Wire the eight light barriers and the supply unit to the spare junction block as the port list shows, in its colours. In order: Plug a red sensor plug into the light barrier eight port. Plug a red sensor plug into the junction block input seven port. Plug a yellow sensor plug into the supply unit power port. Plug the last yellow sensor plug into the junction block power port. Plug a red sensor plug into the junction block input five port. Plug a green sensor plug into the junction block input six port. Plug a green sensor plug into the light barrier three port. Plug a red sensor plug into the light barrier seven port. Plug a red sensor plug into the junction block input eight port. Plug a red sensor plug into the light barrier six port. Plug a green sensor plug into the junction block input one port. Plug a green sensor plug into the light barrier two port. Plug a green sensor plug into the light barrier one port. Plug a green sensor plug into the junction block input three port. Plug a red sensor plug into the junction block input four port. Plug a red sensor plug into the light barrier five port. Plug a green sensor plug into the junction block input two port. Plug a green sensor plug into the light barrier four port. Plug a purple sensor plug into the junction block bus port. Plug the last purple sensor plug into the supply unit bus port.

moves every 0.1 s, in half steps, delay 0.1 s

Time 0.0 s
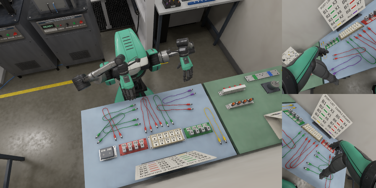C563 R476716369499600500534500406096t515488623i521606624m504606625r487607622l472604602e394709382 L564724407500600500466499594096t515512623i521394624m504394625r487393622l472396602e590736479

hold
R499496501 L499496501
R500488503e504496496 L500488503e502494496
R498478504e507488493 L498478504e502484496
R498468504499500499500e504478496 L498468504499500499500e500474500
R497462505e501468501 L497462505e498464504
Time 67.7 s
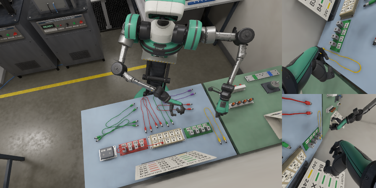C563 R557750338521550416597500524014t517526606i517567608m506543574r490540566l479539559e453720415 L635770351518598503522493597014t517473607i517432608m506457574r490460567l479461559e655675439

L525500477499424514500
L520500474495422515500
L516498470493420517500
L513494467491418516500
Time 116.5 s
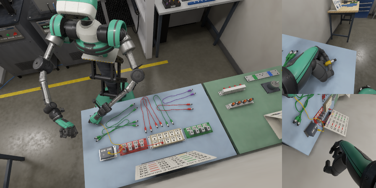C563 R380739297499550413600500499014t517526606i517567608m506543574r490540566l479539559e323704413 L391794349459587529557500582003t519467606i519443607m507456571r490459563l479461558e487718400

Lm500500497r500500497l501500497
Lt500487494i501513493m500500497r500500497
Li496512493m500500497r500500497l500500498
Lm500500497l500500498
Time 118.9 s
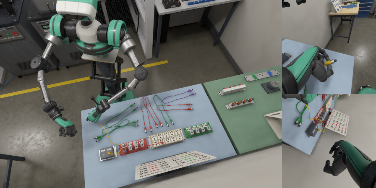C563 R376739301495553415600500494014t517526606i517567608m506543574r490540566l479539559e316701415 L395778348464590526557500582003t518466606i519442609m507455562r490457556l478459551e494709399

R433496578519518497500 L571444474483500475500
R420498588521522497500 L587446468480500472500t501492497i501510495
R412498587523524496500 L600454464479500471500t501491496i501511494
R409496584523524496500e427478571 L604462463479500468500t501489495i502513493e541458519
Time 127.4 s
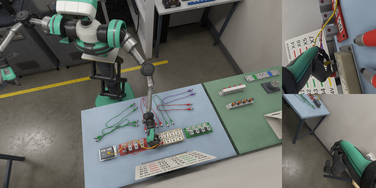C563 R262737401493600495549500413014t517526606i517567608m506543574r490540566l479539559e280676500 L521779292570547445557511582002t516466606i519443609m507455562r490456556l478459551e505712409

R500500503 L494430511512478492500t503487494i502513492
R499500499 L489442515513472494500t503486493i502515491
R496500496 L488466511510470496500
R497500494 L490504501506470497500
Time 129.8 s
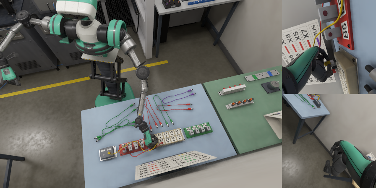C563 R262737401493600495549499413014t517526606i517567608m506543574r490540566l479539559e280677500 L521780294585547475527504596003t516466606i518442609m507455562r490456556l478459551e495713402

L501516501t503489495i503512493
Lt504488495i503514492
Lt504487494i502515491
hold
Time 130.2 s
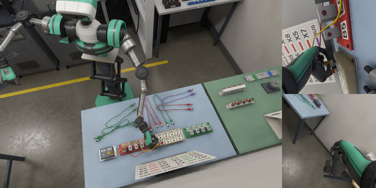C563 R262737401493600495549499413014t517526606i517567608m506543574r490540566l479539559e280677500 L521780294585547475527504596002t514465605i520442609m507455562r490456556l478459551e494713402

hold
hold
hold
hold
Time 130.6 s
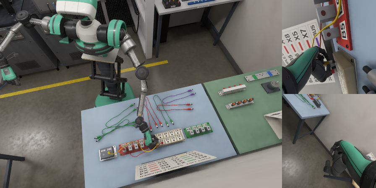C563 R262737401493600495549499413014t517526606i517567608m506543574r490540566l479539559e280677500 L521781294585547475527504596001t514465605i520443609m507455562r490456556l478459551e494713402

hold
hold
hold
hold
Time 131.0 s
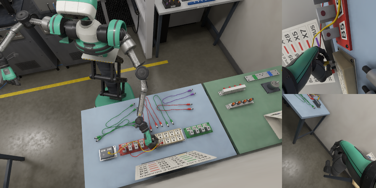C563 R262737401493600495549499413014t517526606i517567608m506543574r490540566l479539559e280677500 L521781294585547475527504596001t514465606i520443608m507455562r490456556l478459551e494713402

hold
hold
L500500500496500501500
L500494500491500502500
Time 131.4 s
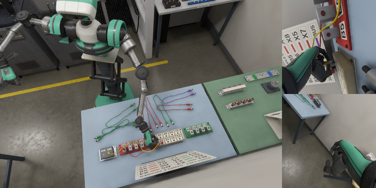C563 R262737401493600495549499413014t517526606i517567608m506543574r490540566l479539559e280677500 L521780294584547474527505596001t514465606i520443608m507455562r490456556l478459551e495713402

L500490497487500504500
L499486496487500504500t504489495i501513493
L499488499t503493497i500509495
Lt503494498i501508496
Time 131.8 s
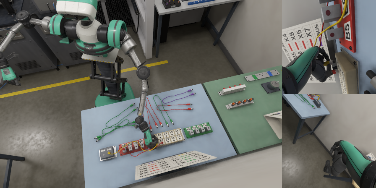C563 R262737400493600495549500413014t517526606i517567608m506543574r490540566l479539559e280677500 L521778294583547471527512596002t516466606i518443609m507455562r490456556l478459551e496713403

L500498503
Lt502493497
hold
hold
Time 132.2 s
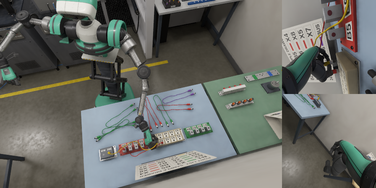C563 R262737400493600495549500413014t517526606i517567608m506543574r490540566l479539559e280677500 L521778294584547471527512596003t516467607i519443609m507455562r490456556l478459551e497713403

L503502500
L507504499
L507504499
L504504499
L501506499
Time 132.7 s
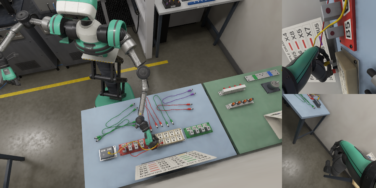C563 R262737400493600495549500413014t517526606i517567608m506543574r490540566l479539559e280677500 L522779294584547471527512596003t516467607i519443609m507455562r490456556l478459551e496714403

L500508500
L499508501
L499508501
L497510503
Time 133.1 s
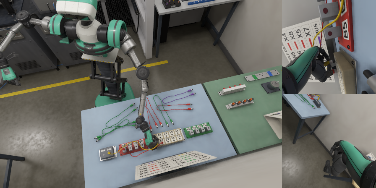C563 R262737400493600495549500413014t517526606i517567608m506543574r490540566l479539559e280677500 L522780294584546471527512596003t516466607i519443609m507455562r490456556l478459551e495715403

L497514503i501509495
Lt502491496i501511494
Lt503490495i501512493
Lt503488494i502513492
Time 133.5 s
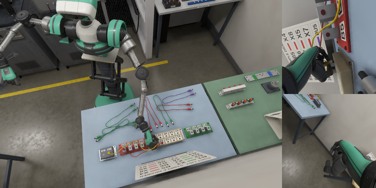C563 R262737401493600495549499413014t517526606i517567608m506543574r490540566l479539559e280677500 L522781294584546471526513596003t515466606i518443609m507455562r490456556l478459551e494715402

Lt504487494i503514492
Lt504484491i504517489m500500501
L499504501t505479487i504522484
L497500503t505478487
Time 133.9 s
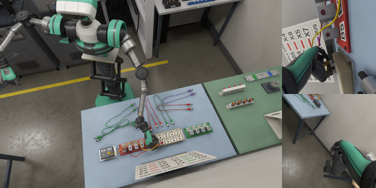C563 R262737401493600495549499413014t517526606i517567608m506543574r490540566l479539559e280677500 L522782294584546471526513596002t515466606i518443609m507455563r490456556l478459551e494715402

L496498501
L496500501
L496506501
L497512503
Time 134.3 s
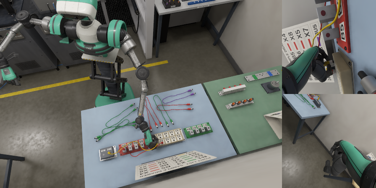C563 R263737400493600495549500413014t517526606i517567608m506543574r490540566l479539559e280677500 L521781294584546471527512596002t515466606i518443609m507455563r490456556l478459551e494715403

L497518503
L498524504
L498530504
L498536504
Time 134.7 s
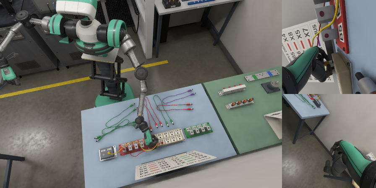C563 R262737401493600495549499413014t517526606i517567608m506543574r490540566l479539559e280677500 L521783294584546471526513596001t514465606i518443609m507455563r490456556l478459551e492717402

hold
L498522504
L497514503
L499504501
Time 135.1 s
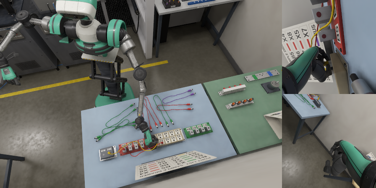C563 R262737401493600495549499413014t517526606i517567608m506543574r490540566l479539559e280677500 L521784294584546471526513596001t513464605i518442609m507455563r490456556l478459551e491717402

L499498501
L499494501
L497494500
hold
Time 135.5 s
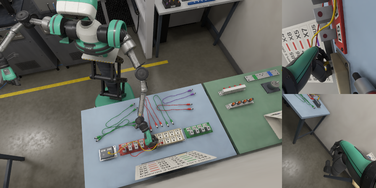C563 R263737400493600495549500413014t517526606i517567608m506543574r490540566l479539559e280677500 L521783294583547471526512596001t515465606i518443609m507455563r490456556l478459551e493716403

hold
L499496501506500497500t505481489i505520486r500501501l500500501
L499498501513500496500t504491495i502509493m500501504r500502504l501501503
L497498500516500497500t503503501i500495498m500501509r500502507l501502507
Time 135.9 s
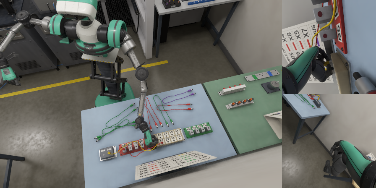C563 R263737400493600495549500413014t517526606i517567608m506543574r490540566l479539559e280677500 L521783294584546472527509596002t515465606i518443609m507455563r490457556l478459551e493716402

L497498500516500497500t502508501i499490499m499499508r500502508l500502505
L497500500510500496500t502509500i499490499m499499505r500501506l500501504
L501500499t500507500m500500503r500501503l500500503
L503492500t500502500i500498500m500500503r500500502l501500504e507488496
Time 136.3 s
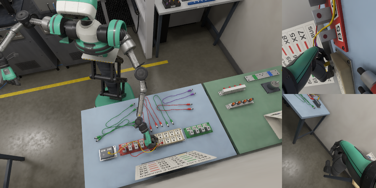C563 R262737401493600495549499413014t517526606i517567608m506543574r490540566l479539559e280677500 L521783294585546476527500596015t518473606i517433607m506455571r490460565l478461557e492715401

L503480500m500500504
L499460501501500504500m500501504
L486442505502500509500i500501500m500501501l500500499
L465424509503500516500m500501499l500500499
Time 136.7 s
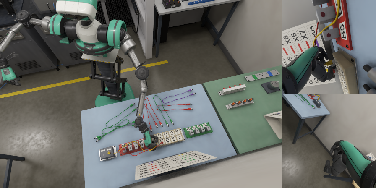C563 R262737400493600495549500413014t517526606i517567608m506543574r490540566l479539559e280677500 L520778295585548476527500596016t518474606i518432607m506456576r490460566l479461561e499710402

L443418514506500522500
L421426520507498526500m500500499
L410442522507498526500
L422462518506500522500
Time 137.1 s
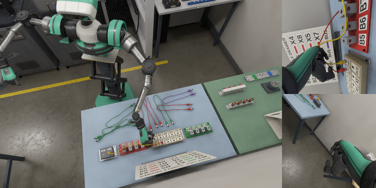C563 R263737400493600495549500413014t517526606i517567608m506543574r490540566l479539559e280676500 L508764298576561479527500596014t518474606i518433607m506457574r490460566l479461560e507702406

L447478513505500514500
L474492507
hold
L499500501
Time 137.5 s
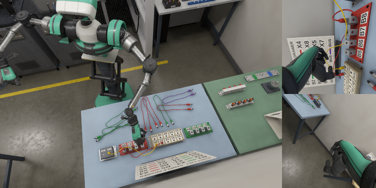C563 R262737400493600495549500413014t517526606i517567608m506543574r490540566l479539559e280677500 L498760301571568480527500596015t518474606i518433607m506457574r490460566l479461560e507702406

hold
hold
hold
hold
hold
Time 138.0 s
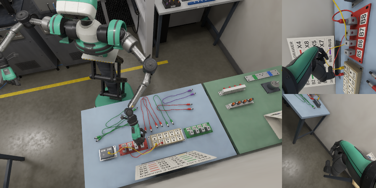C563 R262737400493600495549500413014t517526606i517567608m506543574r490540566l479539559e280677500 L498760301571568480527500596015t517474606i518433607m506457574r490460566l479461560e507702406

B500503502
B500509505
B501516508
B501523511
B501530514
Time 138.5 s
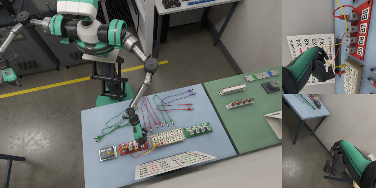C563 R267737397493600495550499413014t517526606i517567608m506543574r490540566l479539559e285677496 L504759301571568481525500597015t518474606i518433607m506457574r490460566l479461560e514702407

B501536518
B502541521
B501547523
B501552525
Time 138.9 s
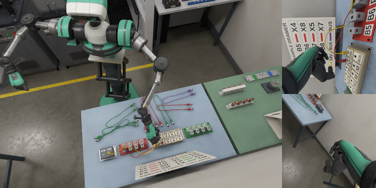C563 R287737386493600495555499416014t517526606i517567608m506543574r490540566l479539559e300677485 L529760304572568485520500598015t517474606i518433607m506457574r490460566l479461560e534702410

B501556528
B502559530
B501562531
B501564531
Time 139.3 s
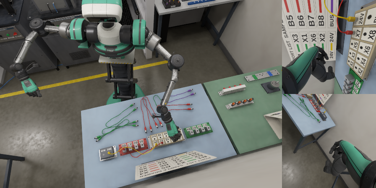C563 R317737373493600494561500421014t517526606i517567608m506543574r490540566l479539559e323677472 L565760309573568491512500599015t517474606i518433607m506457574r490460566l479461560e562702416

B501565532
B501565533
B501565533
B502565532
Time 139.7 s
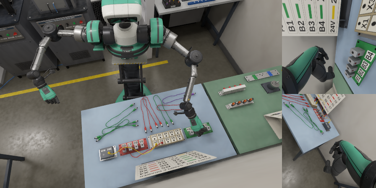C563 R353737360494600494569500427014t517526606i517567608m506543574r490540566l479539559e350677459 L606760320573568498503500600015t517474606i518433607m506457574r490460566l479461560e593702426

B502563531
L500500500 B501561530
B501557529
B501553527
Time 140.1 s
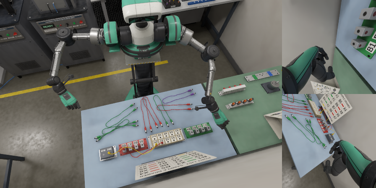C563 R389737350494600493575500434014t517526606i517567608m506543574r490540566l479539559e376677449 L644760333573568505494500600015t517474606i518433607m506457574r490460566l479461560e621702438

B501549524
B501544521
B501538519
B501532517
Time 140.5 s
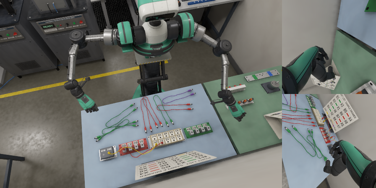C563 R416737346495600493579500439014t517526606i517567608m506543574r490540566l479539559e395677444 L672760346573568509487500599015t517474606i518433607m506457574r490460566l479461560e641702448

B501527513
B501520510
B501513506
hold
